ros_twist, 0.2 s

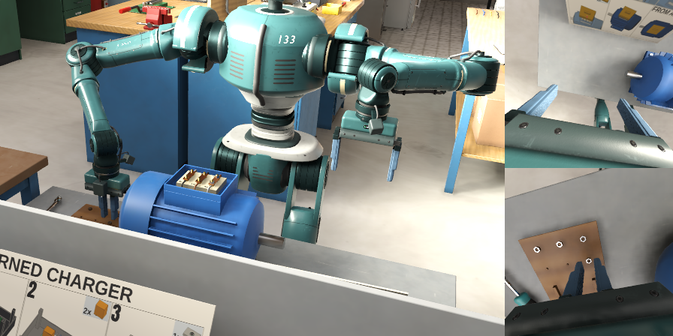R 346 -339 43, 0 0 -100, 0 100 0, 20. L 378 316 325, 0 -1 -100, 0 -100 1, 110. Base. Camera 1507 409 850, -86 -26 -44, -31 95 5

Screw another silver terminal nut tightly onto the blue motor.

right_twist: {linear: {x: 0.001, y: 0.001, z: -0.006}, angular: {x: 0.00, y: 0.00, z: 0.00}}
right_gripper: {position: 0.020}
left_twist: {linear: {x: 0.000, y: 0.000, z: 0.000}, angular: {x: 0.00, y: 0.00, z: 0.00}}
left_gripper: {position: 0.110}
cmd_vel: {linear: {x: 0.000, y: 0.000}, angular: {z: 0.00}}
